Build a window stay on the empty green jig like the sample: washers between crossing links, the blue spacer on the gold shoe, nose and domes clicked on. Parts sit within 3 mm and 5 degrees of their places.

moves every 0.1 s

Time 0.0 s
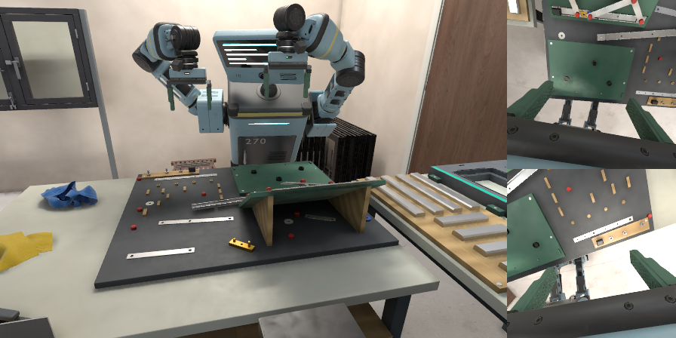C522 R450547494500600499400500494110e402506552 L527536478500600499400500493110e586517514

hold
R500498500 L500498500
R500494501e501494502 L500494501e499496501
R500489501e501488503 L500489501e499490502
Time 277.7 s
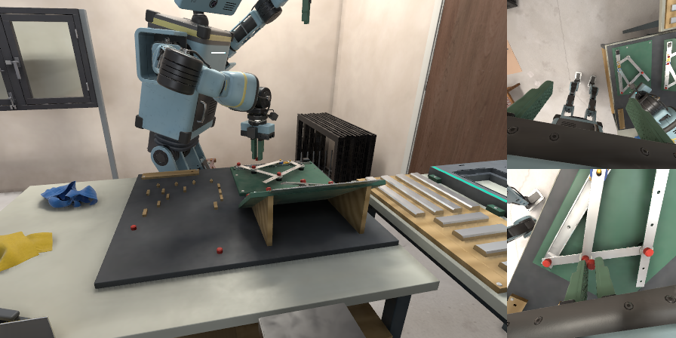C522 R509591498501600499584499446013e459514444 L553477560501600500478500403110e520458620

R548490542501502500500e556500530
R544494540
R532503529500501499500
R517513515
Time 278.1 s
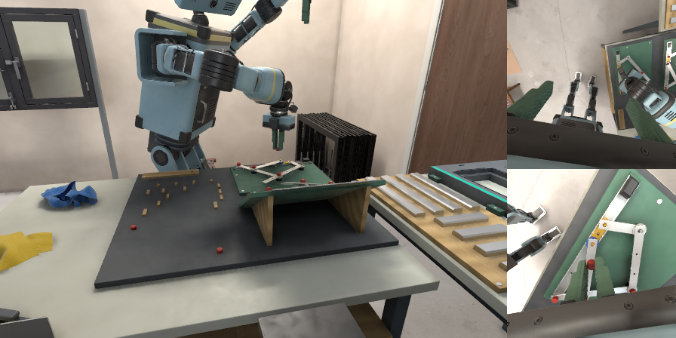C522 R527589514501600500583499445013e479515456 L553477560501600500478500403110e520458620

R506512505
R502504501
hold
hold
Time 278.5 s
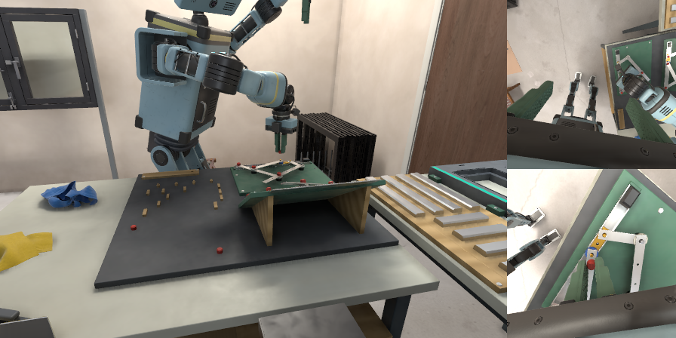C522 R529592515502600500583499444013e481517458 L553477560501600500478500403110e520458620

R500508500
R500515499
R500515499
R500509500500499500500
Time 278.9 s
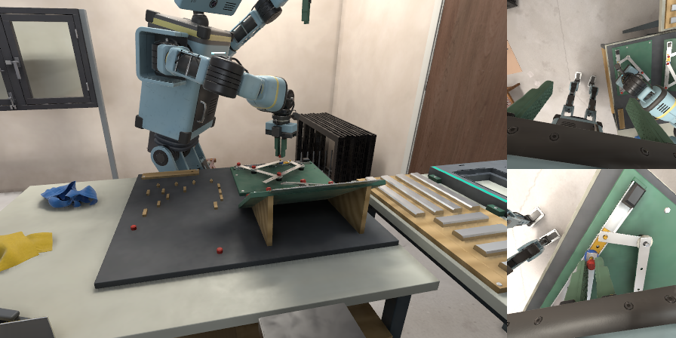C522 R529597515501600500583499444013e481519458 L553477560501600500478500403110e520458620

R500506500500492500500
R500505500500485500500
R500505500500482500500
R500505500500483500500e501498501
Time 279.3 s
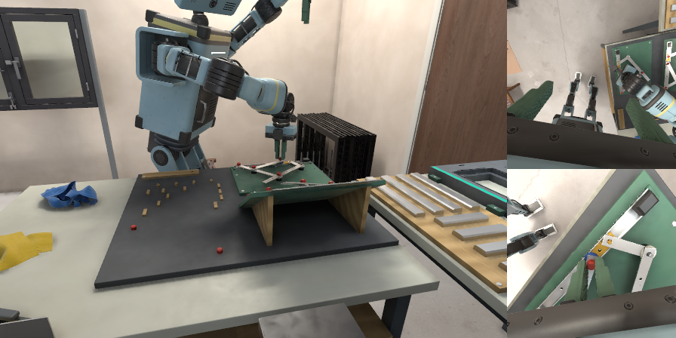C522 R529599515501600500592499461013e482520459 L553477560501600500478500403110e520458620

R500504500500489500500e501498501
Re500498500
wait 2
R499503500
R499505500
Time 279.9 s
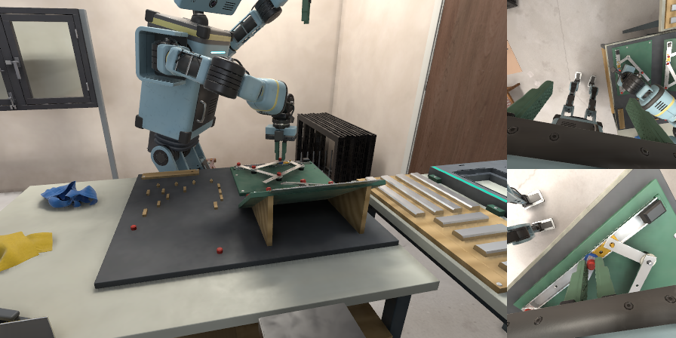C522 R529599515501600500595499470013e482519459 L553477560501600500478500403110e520458620

R499507500
R499509500
R499511500
R499511500
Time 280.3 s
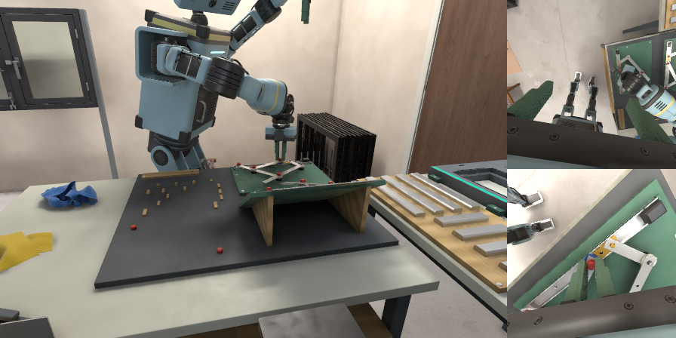C522 R529600515502600500595498470013e482520459 L553477560501600500478500403110e520458620

hold
R498511499
hold
hold
R499506500
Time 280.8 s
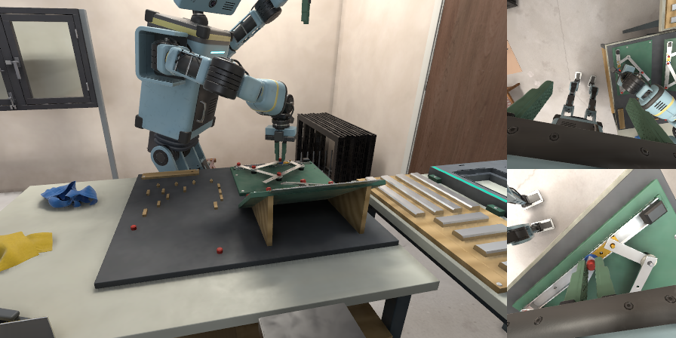C522 R529600515502600500595498470013e482520459 L553477560501600500478500403110e520458620

R499502500500500501510
R499502500500500501508
hold
hold
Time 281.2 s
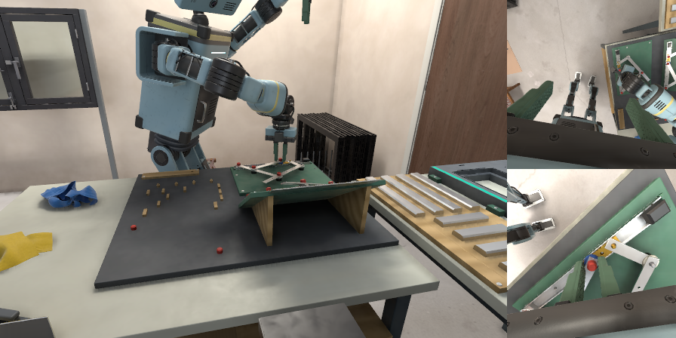C522 R529601515501600500595499470021e482520459 L553477560501600500478500403110e520458620

R499498500
R495492495
R489486489
R477487477
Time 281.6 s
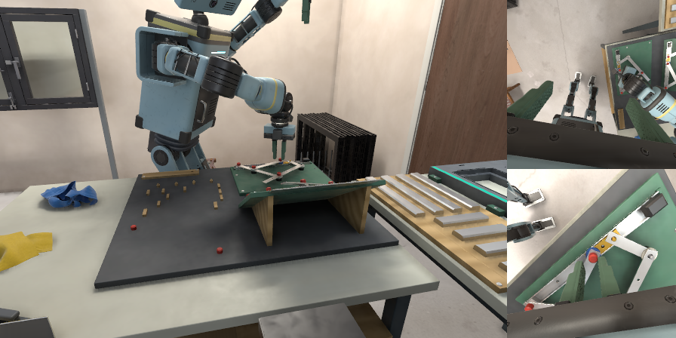C522 R527598514501600500595499470021e479518456 L553477560501600500478500403110e520458620

R466492468500500500505
R460495462
R460498462e450492472
R461499462500501500500e448492476
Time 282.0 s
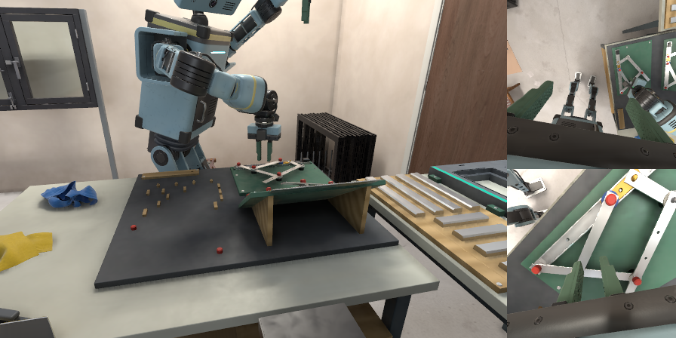C522 R510595498502600500595498470026e460515444 L553477559501600500478500403110e520458620

R461500462e444493480
R460500462
R460500462
R460501462
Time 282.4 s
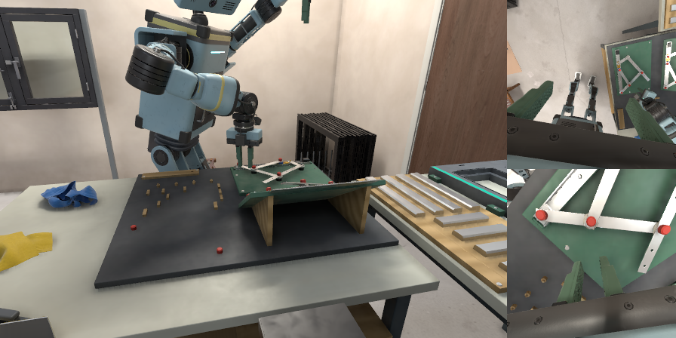C522 R493595481502600500595498469026e435513438 L553477560501600500478500403110e520458620

R461500462
R461500462
R461500462
R461500461e444495512
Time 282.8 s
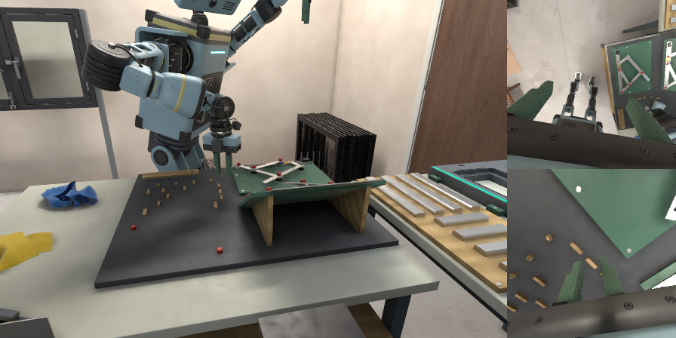C522 R476595465502600500595498469026e409510439 L553477560501600500478500403110e520458620

R461500461e448497516
R462500461
R462500461500501500500
R462501461
